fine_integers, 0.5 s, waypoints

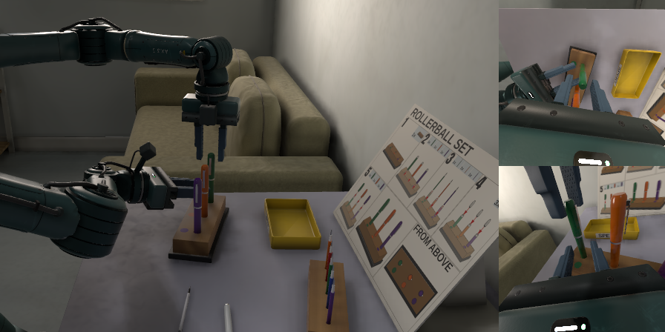R 526 162 81, 96 19 -19, 19 -98 1, 32. L 548 172 154, 0 0 -100, 93 -36 0, 34. Base. Camera 358 -798 548, 25 89 -39, 97 -25 5
52559,16248,8144,-23320,-2409,-19186,3234,54801,17171,15433,-25864,-17774,26,3384,0,0,0

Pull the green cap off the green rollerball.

54765,16876,8029,-23383,-2431,-19047,3234,54946,16999,13265,-25882,-17697,43,3384,-4,-28,-3
